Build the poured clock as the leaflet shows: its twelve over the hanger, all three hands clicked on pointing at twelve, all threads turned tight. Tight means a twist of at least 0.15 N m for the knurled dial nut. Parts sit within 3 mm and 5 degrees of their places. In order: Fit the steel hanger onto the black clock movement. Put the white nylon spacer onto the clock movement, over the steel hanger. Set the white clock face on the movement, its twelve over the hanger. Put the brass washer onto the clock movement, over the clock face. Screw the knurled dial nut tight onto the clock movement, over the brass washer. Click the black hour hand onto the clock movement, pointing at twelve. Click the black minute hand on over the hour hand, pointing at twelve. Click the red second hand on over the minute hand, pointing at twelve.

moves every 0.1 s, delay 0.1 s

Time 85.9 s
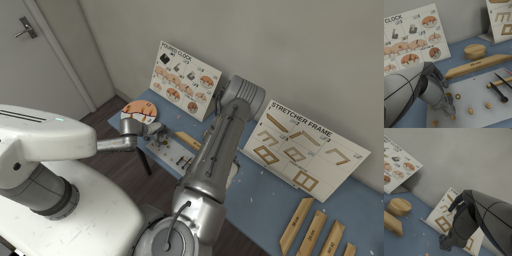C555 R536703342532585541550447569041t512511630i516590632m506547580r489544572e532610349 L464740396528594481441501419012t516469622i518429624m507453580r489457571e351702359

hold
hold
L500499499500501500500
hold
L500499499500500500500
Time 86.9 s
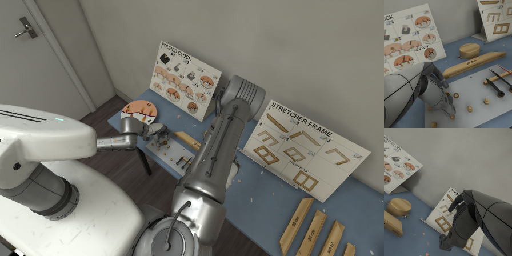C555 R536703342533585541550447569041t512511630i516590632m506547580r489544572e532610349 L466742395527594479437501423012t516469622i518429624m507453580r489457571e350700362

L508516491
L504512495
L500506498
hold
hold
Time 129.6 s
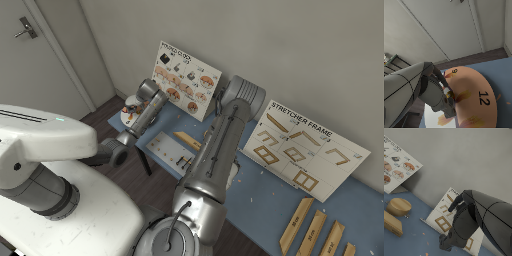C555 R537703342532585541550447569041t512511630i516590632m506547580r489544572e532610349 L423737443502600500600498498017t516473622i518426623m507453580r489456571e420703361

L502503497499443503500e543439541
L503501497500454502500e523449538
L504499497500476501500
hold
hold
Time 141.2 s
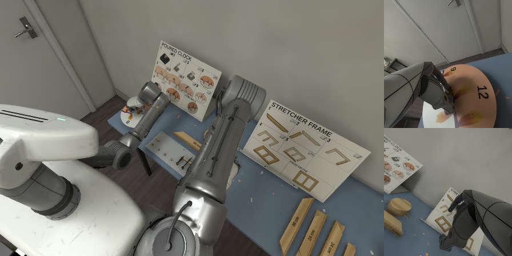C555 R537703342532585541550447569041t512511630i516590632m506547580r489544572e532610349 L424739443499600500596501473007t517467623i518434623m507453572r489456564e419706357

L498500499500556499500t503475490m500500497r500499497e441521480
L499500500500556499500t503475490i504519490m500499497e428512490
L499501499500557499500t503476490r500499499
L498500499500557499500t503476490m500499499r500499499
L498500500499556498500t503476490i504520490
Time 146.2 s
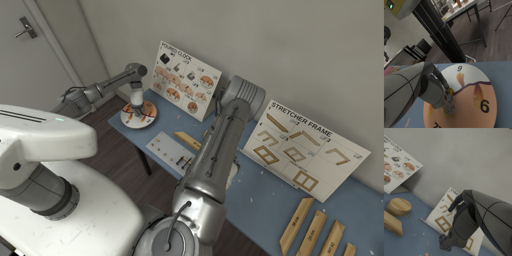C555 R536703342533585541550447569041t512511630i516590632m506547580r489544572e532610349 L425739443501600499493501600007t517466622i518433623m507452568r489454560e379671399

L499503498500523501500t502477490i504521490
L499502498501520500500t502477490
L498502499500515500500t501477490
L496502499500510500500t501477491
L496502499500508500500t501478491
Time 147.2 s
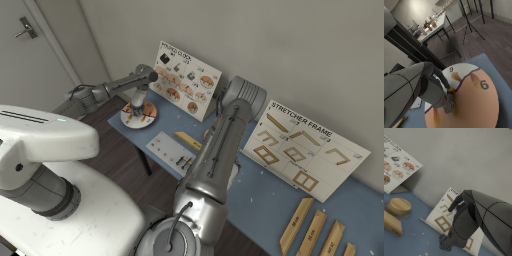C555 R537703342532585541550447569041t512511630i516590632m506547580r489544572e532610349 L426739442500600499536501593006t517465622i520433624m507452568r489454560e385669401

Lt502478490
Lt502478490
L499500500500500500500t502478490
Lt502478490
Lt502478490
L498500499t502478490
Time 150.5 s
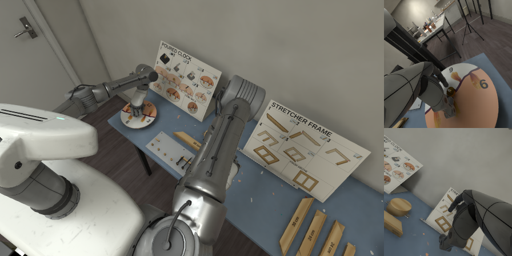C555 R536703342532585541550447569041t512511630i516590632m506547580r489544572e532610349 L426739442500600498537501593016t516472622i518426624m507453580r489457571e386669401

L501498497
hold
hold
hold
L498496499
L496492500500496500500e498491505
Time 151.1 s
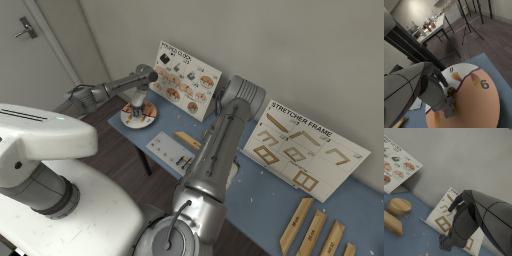C555 R536703342532585541550447569041t512511630i516590632m506547580r489544572e532610349 L426739442500600499537501593016t516472622i518426624m507453580r489457571e385669401

L496484501501478500500e485477510
L498475500501459500500e473474510
L500470497500448500500e462482502
L503472493499445499500e454494493
L509479485499445499500e449502485
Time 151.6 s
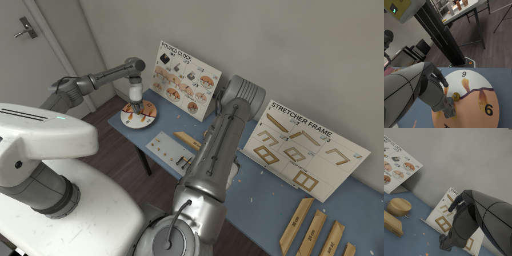C555 R536703342532585541550448569041t512511630i516590632m506547580r489544572e532610349 L425729442499600500481499598016t516472622i518426624m507453580r489457571e373661403

L516488476499445499500e446507478
L522494469500445499500
L526496465501445498500
L527496463501446498500
L527497462500448498500e473530465
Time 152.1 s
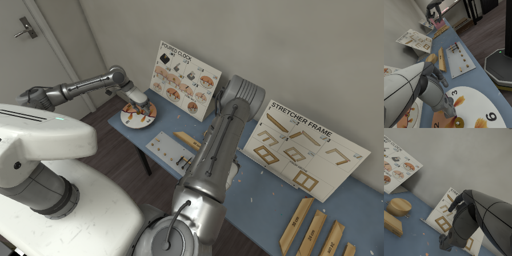C555 R536703342532585541550447569041t512511630i516590632m506547580r489544572e532610349 L435725429498600501408498539016t516472622i518426624m507453580r489457571e346663392

L527497462500449497500e489550459
L528497462501448497500e505564455
L528497463502447498500e525569455
L529497463502446499500e546572455
L529496463502445500500
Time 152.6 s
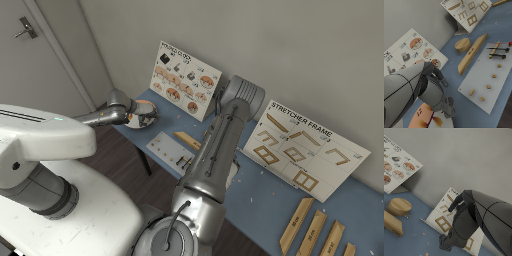C555 R536703342533585541550447569041t512511630i516590632m506547580r489544572e532610349 L448724411500600499413499450016t516472622i518426624m507453580r489457571e343687372

L528496463501445500500
L527496464501444501500
L524497467501445501500
L519497475501451501500e583522462
L512497485501457502500e584517443
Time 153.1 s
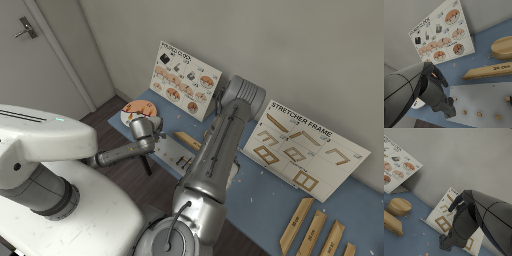C555 R537703342532585541550447569041t512511630i516590632m506547580r489544572e532610349 L462723393502600500499500400016t516472622i518426624m507453580r489457571e387716346

L507499490500462502500e582510432
L503500491500476502500e556502452
L501500495501490502500e523499481
hold
hold
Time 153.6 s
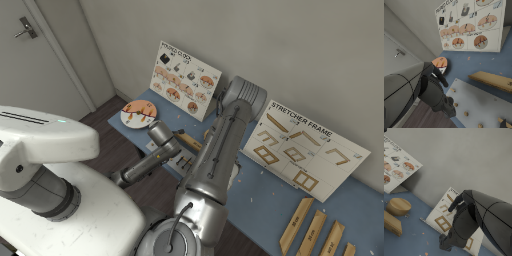C555 R537703342532585541550447569041t512511630i516590632m506547580r489544572e532610349 L464723390500600500535500406016t516472622i518426624m507453580r489457571e410719327

hold
hold
hold
L499499500
hold
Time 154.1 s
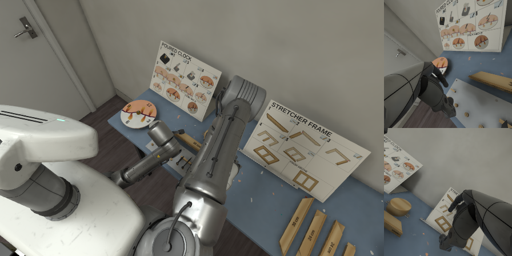C555 R537703342532585541550447569041t512511630i516590632m506547580r489544572e532610349 L464723390500600501535501406016t516472622i518426624m507453580r489457571e410719327

hold
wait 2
Lt500500501i499499501
Lt498506506i498491507
Lt496518512i498477512
Lt494530511i499468509
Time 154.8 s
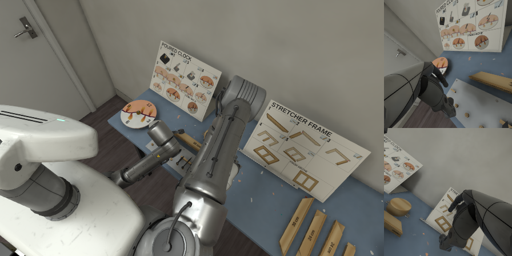C555 R537703342532585541550447569041t512511630i516590632m506547580r489544572e532610349 L463723391500600501535501406019t515474624i517423627m507453580r489457571e410719327

Lt495530504i501474502
Li501486498
Lt499509498
hold
hold
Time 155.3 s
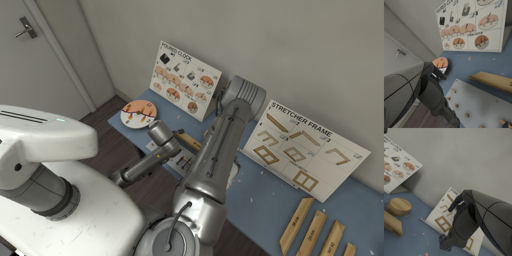C555 R537703342532585541550447569041t512511630i516590632m506547580r489544572e532610349 L463723391500600501535501406072t509510633i516390635m507453580r489457571e410719327

L501501495501499498500t501495501i500502501
L502504490503498495500t501492501i500506501e492502496
L505508482505496492500t502489500i500509500e482504495
L507511476507494488500t502490500i500510500e475505492
L509513472507493486500t502491500i500509500e477505481
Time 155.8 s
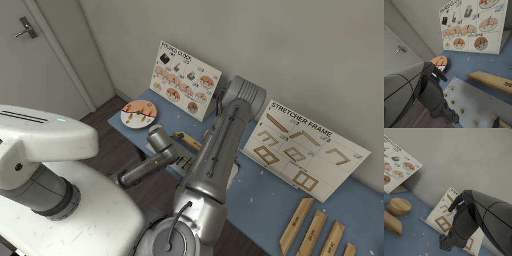C555 R537703342532585541550447569041t512511630i516590632m506547580r489544572e532610349 L466725386508600506539502408057t510500634i516399636m507453580r489457571e406720325

L510515470508493485500t502491500i500510500e480505470
L511515469508493485500t502490500i500510500e482504465
L511515469508494485500t502489500i500509499
L510515471508494485500t502490500i500509500
L509514473508494486500t502491500i500510500
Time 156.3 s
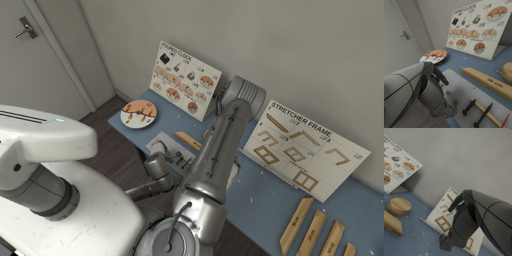C555 R537703342532585541550447569041t512511630i516590632m506547580r489544572e532610349 L472732372531592522551503414035t513484634i516414635m507453580r489457571e395722311

L507511479506495489500t501492500i500511500
L504507486503497492500t501493500i500511500
L502503493501499496500t501493500i500505500
Lt501492500i500505500
Lt500498500i500505499r500499499
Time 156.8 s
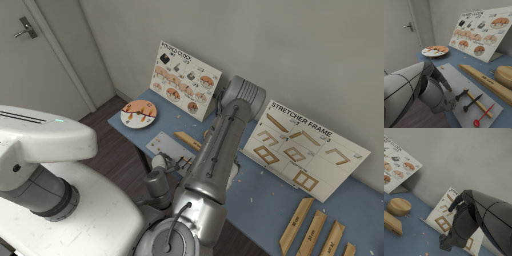C555 R537703342532585541550447569041t512511630i516590632m506547580r489544572e532610349 L476736364543585531556502417016t515473634i516428636m507453580r489457571e390721301

Lt500501500i500502500r500499500
Lt500499500i500501500
Li500501500
L501501501t500499500i500501500
L504505503t500499500
L507510506501501500500t500499500
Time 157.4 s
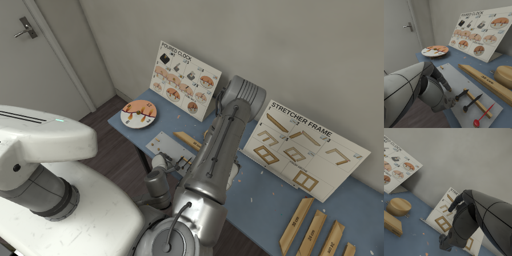C555 R537703342532585541550447569041t512511630i516590632m506547580r489544572e532610349 L476737364543585531556502417011t515469634i517431635m507453580r489456571e390721301

L510515508e503502512
L509517506500501499500t500499500
L504513503500501499500
L500508500
hold
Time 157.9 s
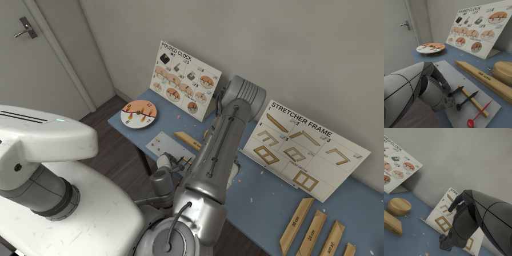C555 R537703342532585541550448569041t512511630i516590632m506547580r489544572e532610349 L480744368543585531555502417010t515468634i517431635m507453580r489456571e391722305

hold
hold
hold
Lt500497500i500504500
Lt500496500i500505500
Lt501496500i501505500
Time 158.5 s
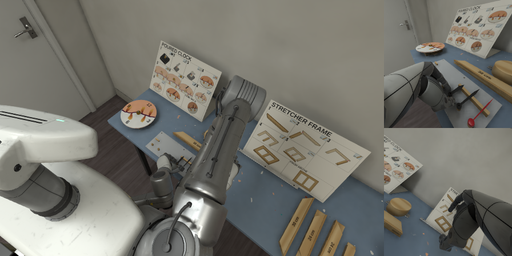C555 R537703342532585541550447569041t512511630i516590632m506547580r489544572e532610349 L480745368544585531555502416008t516467634i517433636m507453580r489456571e391722305

Lt501496500i501505500
Lt501496500i501505500
Lt500496500i500505500
Lt500498499i500503499
Lt501494498i501506497m500500498r500500498
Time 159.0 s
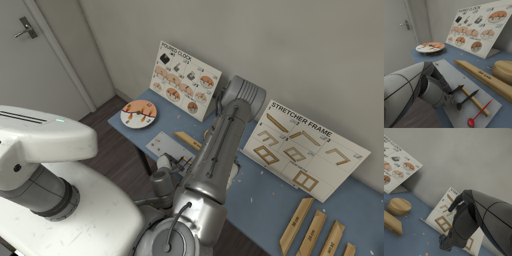C555 R537703342532585541550447569041t512511630i516590632m506547580r489544572e532610349 L480745367544584531555502416001t516463635i517439636m507453580r489456571e391722305

Lt500493498i501507497m500500496r500500497
Lt501492498i501507498r500500497
Lt501492498m500500497r500500497
Lt500492498m500500497r500500497
Lt500493498m500500497r500500497
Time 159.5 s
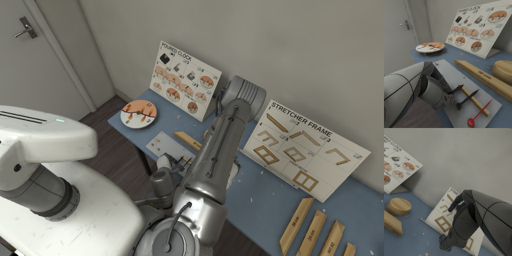C555 R537703342532585541550447569041t512511630i516590632m506547580r489544572e532610349 L480745368544584531555502416000t516463634i517439636m507453575r489456567e391722305

L499497499t500493498m500500497r500499497
L499493499t500493498m500500497r500499497
L497488503
L492483509t500493498m500499498r500499498
L485480516
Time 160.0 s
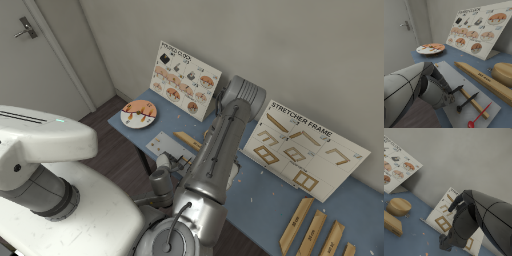C555 R537703342532585541550447569041t512511630i516590632m506547580r489544572e532610349 L479741368544585531555502416000t516463634i517439636m507453571r489455563e391722305

L478477524e491501515
L472478531e486501520
L468483536500501501500e479500526
L466489539500502500500t500493498m500500499e472499532
L463493542500502500500t500493498e468497532
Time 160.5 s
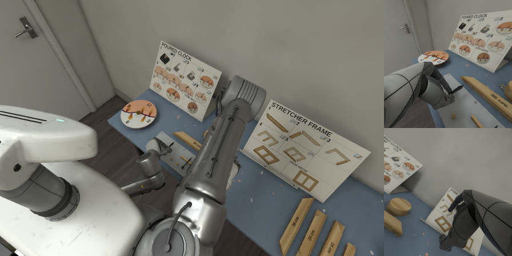C555 R537703342532585541550447569041t512511630i516590632m506547580r489544572e532610349 L467732383544585530554502416001t516463634i517439636m507452570r489454562e385722312

L462496542500502500500t500493498e467495528
L462496542500503500500t500493498e468493525
L462496542t500493498e468491524
L462496542501502500500t500493498e468489524
L463496542501503500500t500493498e469487524
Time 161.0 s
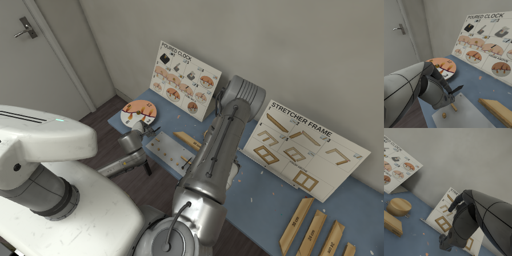C555 R536703342532585541550447569041t512511630i516590632m506547580r489544572e532610349 L448730406545585527550501413001t516463634i517439636m507452570r489454562e368719327

L462496542500503501500t500493498e469486523
L462496542500502501500t500493498e471484523
L462496542500502500500t500493498e471483522
L464496540500502500500t500493498e474483521
L467496537500502500500t500493498e477483519
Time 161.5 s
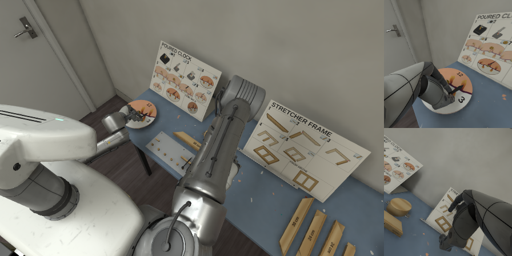C555 R536703342532585541550447569041t512511630i516590632m506547580r489544572e532610349 L429728428547585524545501411001t516463634i517439636m507452570r489454562e351711338

L474496530t500493498e483485515
L482497520501501500500t499493498e489490511
L490498510t499493498
Lt499493498
Lt499493498
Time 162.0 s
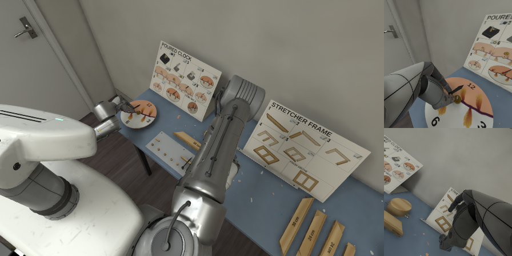C555 R536703342532585541550447569041t512511630i516590632m506547580r489544572e532610349 L418728440547585523543501410001t516463634i517439636m507452570r489454562e343705345

Lt499493498
Lt499493498
Lt499493498
Lt499493498
L501499498t499493498
Lt499493498
Lt499493498
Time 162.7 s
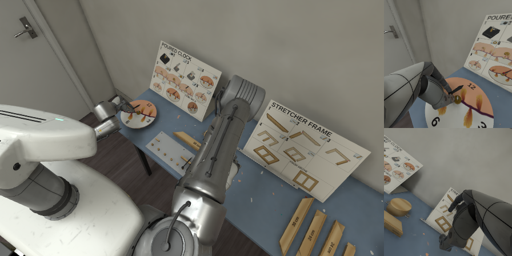C555 R536703342533585541550447569041t512511630i516590632m506547580r489544572e532610349 L418728440547585523543501410001t516463634i517439636m507452570r489454562e343705345

Lt499493498
Lt499493498
L501499499t499493498
L505502501499500500500t499493498
L510505504t499493498
L512508505499501499500t499493498
L512509505t499493498
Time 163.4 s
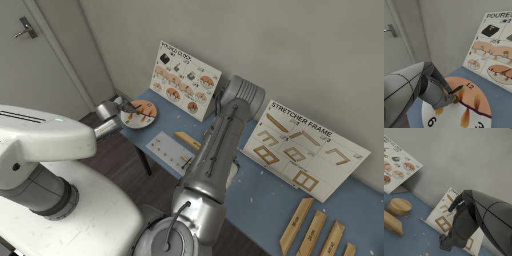C555 R536703342533585541550447569041t512511630i516590632m506547580r489544572e532610349 L421730441547585522543500410001t516463634i517439636m507452570r489454562e345706346

L508509502t499493498
L503508500t499493498
L500506499t499493498
L500504498t499493498
Lt499493498
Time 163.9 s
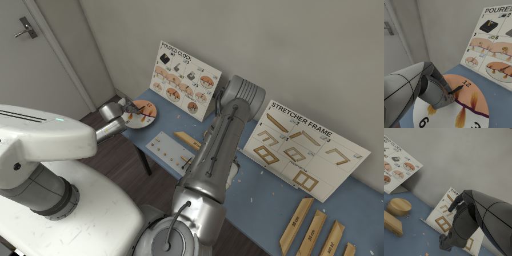C555 R536703342533585541550447569041t512511630i516590632m506547580r489544572e532610349 L423734443548585522543499410001t516463634i517439636m507452570r489454562e348707346

Lt499493498
L500499499t499493498
Lt499493498
Lt499493498
L500499499t499493498
L500500499t499493498
L500501499t499493498
L500501499t499493498
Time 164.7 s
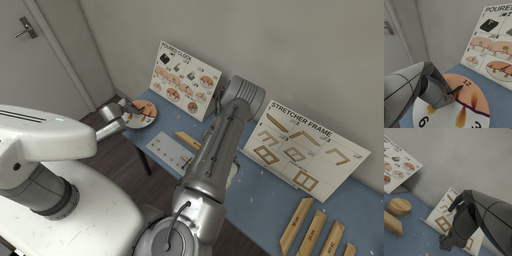C555 R536703342533585541550447569041t512511630i516590632m506547580r489544572e532610349 L423735443548585522543499410001t516463634i517439636m507452570r489454562e348707346

Lt499493498
Lt498493498
Lt498493498
Lt498493498
Lt498493498
Lt498493498
L501499499t498493498
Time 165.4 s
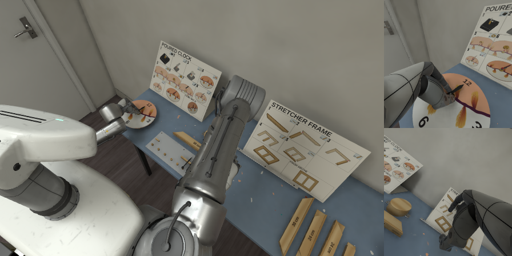C555 R536703342532585541550447569041t512511630i516590632m506547580r489544572e532610349 L423735443548585522543499410001t516463634i517439636m507452570r489454562e348707346

Lt498493498
L500499499t498493498
Lt498493498
L499499499t498493498
L500499498t498493498
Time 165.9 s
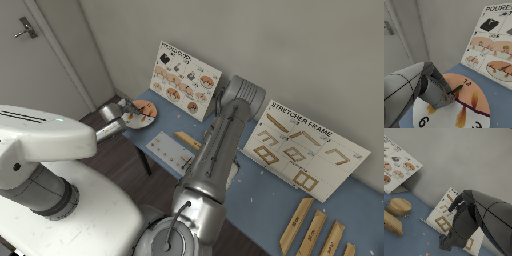C555 R536703342532585541550447569041t512511630i516590632m506547580r489544572e532610349 L423735443548585522543499410001t516463634i517439636m507452570r489454562e348707346

Lt498493498
Lt498492498
L501499498t498492498
L502499499t498492498
Lt498492498
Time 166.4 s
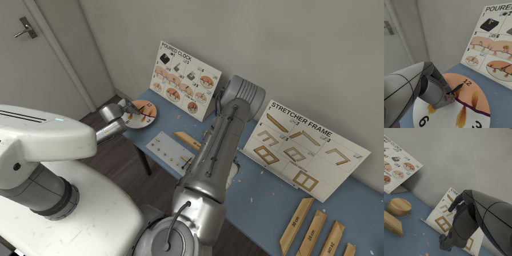C555 R536703342533585541550447569041t512511630i516590632m506547580r489544572e532610349 L423735442548585522543499410001t516463634i517439636m507452570r489454562e348708345

L501499500t498493498
Lt498492498
Lt498493498
L499499499t498493498
Lt498492497
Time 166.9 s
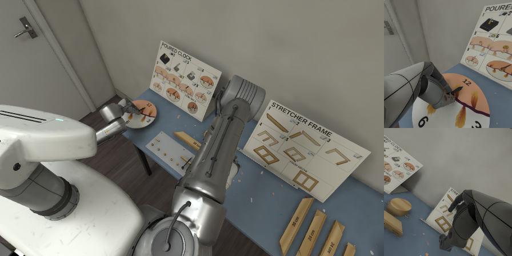C555 R536703342533585541550447569041t512511630i516590632m506547580r489544572e532610349 L424735443548585522543499410001t516463635i517440636m507452570r489454562e349708346

Lt498492498
Lt498492498
Lt498492498
Lt498492497
L500500498t498492497
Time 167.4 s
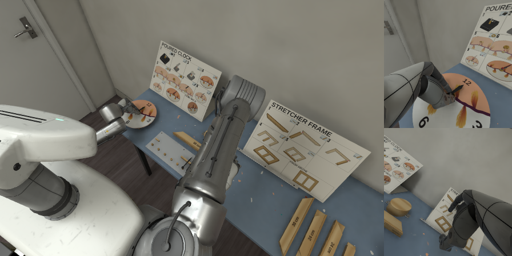C555 R536703342532585541550447569041t512511630i516590632m506547580r489544572e532610349 L423735443548585522543499410001t516463635i517440636m507452569r489454562e348708346

Lt498492498
L501500499t498492498
L501500499t498492498
Lt498492498
Lt498492498
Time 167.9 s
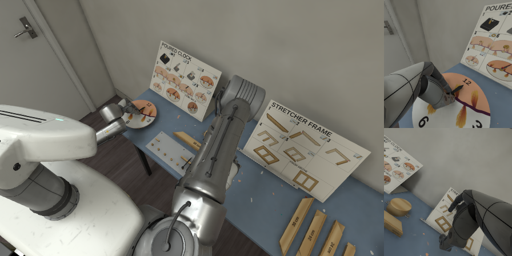C555 R536703342533585541550447569041t512511630i516590632m506547580r489544572e532610349 L423736443548585522543499410001t516463634i517440636m507452569r489454562e349708345

Lt498492498
Lt498493498
Lt498494498i501505498
Lt499498499i500502499
Lt500501500i500499500
hold
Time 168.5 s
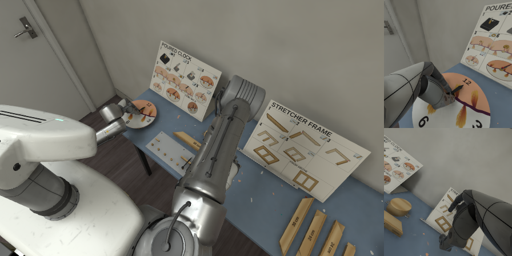C555 R536703342532585541550447569041t512511630i516590632m506547580r489544572e532610349 L423736443548585522543499410002t516463634i517439635m507452570r489454562e349708345

Lt500501500i500499500
Lt500501500i500498500
Lt499503500i499496500
Lt499504500i499495500
Lt499504500i499495500
